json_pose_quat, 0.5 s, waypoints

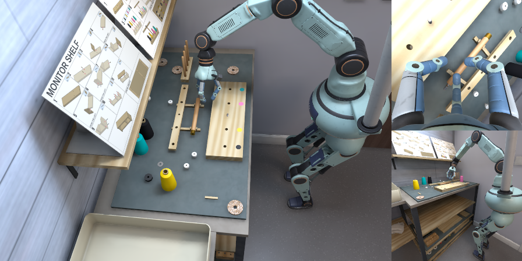R 556 59 967, 2 43 -90, 98 16 10, 37, tips 0 -29 146, 22 12 145, -22 12 145. Base. Camera 463 1076 2053, 9 -61 -79, -100 -6 -8
{"arm": {"position": [0.556, 0.059, 0.967], "rotation": [0.131, -0.623, -0.751, -0.177], "gripper": 0.037, "thumb": [0.000, -0.029, 0.146], "index": [0.022, 0.012, 0.145], "middle": [-0.022, 0.012, 0.145]}, "base": [0.000, 0.000, 0.000]}

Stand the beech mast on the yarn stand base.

{"arm": {"position": [0.614, 0.115, 0.930], "rotation": [0.175, -0.707, -0.657, -0.193], "gripper": 0.046, "thumb": [0.000, -0.031, 0.146], "index": [0.027, 0.015, 0.146], "middle": [-0.027, 0.015, 0.146]}}
